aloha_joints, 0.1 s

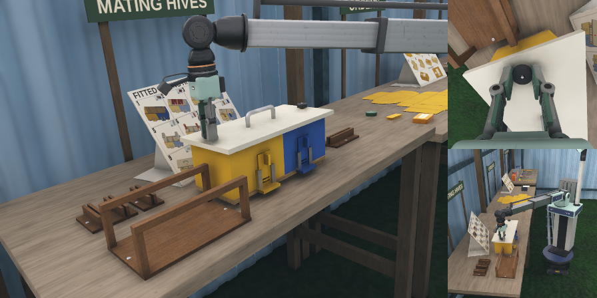R joints 5 97 284 284 0 -97 165, 1068 -91 175, 0 0 -100, 17 -98 0, 27. Torso joints 644. Camera 1206 748 408, -19 -93 -31, -97 23 -10
[0.090, 1.687, 0.284, 0.284, 0.001, -1.687, 2.879, 0.28, 0.644]

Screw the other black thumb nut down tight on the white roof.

[0.089, 1.687, 0.284, 0.284, 0.001, -1.687, 2.831, 0.00, 0.644]
